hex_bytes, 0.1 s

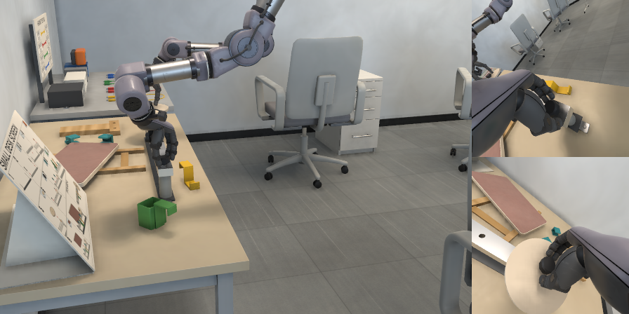R -330 440 1821, 1 100 -1, -97 1 -23, 40, tips 15 19 124, 23 76 125, 5 73 125, -12 41 58, -28 39 53. L -200 468 1292, 1 100 -2, -41 -1 -91, 40, tips 15 -19 124, 23 -74 125, 5 -74 125, -12 -41 58, -28 -39 53. Base. Camera 1336, 0 34 94, 100 1 0

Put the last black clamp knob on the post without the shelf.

8018007F98047FA57D8C28008118028008008008007EA8008027F88268037F98198027F17F680B7FF52E8CB8008008007F880E80A80081B8098028018147FC7FD80F800800800
